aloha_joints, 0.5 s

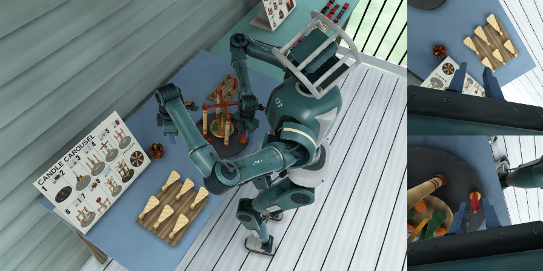R joints 95 12 -107 130 83 -75 52, 240 -12 86, 0 0 -100, -91 40 0, 28. L joints 121 54 -96 92 -71 108 -118, 450 298 353, 0 0 -100, -37 93 0, 32. Torso joints 403. Base. Camera 120 934 1249, 20 -59 -78, -95 -32 0
[2.112, 0.934, -1.672, 1.601, -1.231, 1.894, -2.061, 0.29, 1.651, 0.216, -1.876, 2.266, 1.444, -1.301, 0.900, 0.25, 0.403, 0.000, 0.000, 0.000]

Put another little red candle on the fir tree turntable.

[2.107, 0.938, -1.674, 1.610, -1.234, 1.887, -2.059, 0.29, 1.762, 0.254, -1.709, 2.323, 1.644, -1.379, 0.890, 0.36, 0.407, 0.000, 0.000, 0.000]
